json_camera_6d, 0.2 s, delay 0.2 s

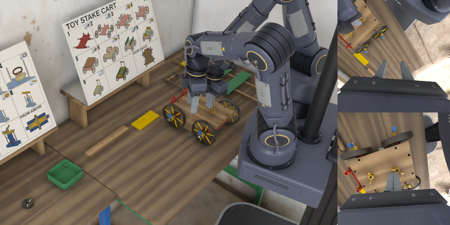R 152 -31 1679, -6 77 64, 62 53 -57, 0. L 76 -26 1453, -6 77 64, 16 64 -75, 38. Base. Camera 1967, 6 -77 -64
{"right": {"position": [0.152, -0.031, 1.679], "rotation": [0.778, -0.364, 0.511, 0.625, 0.529, -0.574], "gripper": 0.000}, "left": {"position": [0.076, -0.026, 1.453], "rotation": [0.985, -0.055, 0.163, 0.160, 0.641, -0.751], "gripper": 0.038}, "base": [0.000, 0.000, 0.000]}

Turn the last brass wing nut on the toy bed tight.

{"right": {"position": [0.142, -0.028, 1.682], "rotation": [0.552, -0.506, 0.663, 0.832, 0.390, -0.395], "gripper": 0.000}, "left": {"position": [0.076, -0.026, 1.453], "rotation": [0.985, -0.054, 0.163, 0.160, 0.640, -0.752], "gripper": 0.038}, "base": [0.000, 0.000, 0.000]}
